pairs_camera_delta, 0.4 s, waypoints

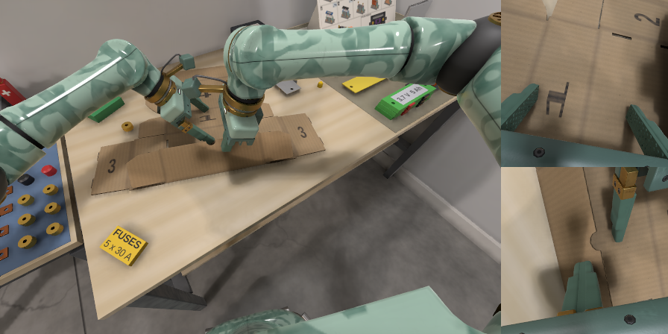R -53 -48 470, -29 52 81, -23 -86 46, 0. L -117 -116 556, 56 36 75, 22 80 -55, 110. Base. Camera 409, 0 -57 -82

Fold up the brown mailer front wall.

R: position x=+11 y=+22 z=-34 rotation rx=+9.1 ry=+4.5 rz=-1.4 | L: position x=+1 y=+11 z=+16 rotation rx=-0.4 ry=-0.7 rz=+1.0 | base forward=+0 left=+0 turn_left=+0.0
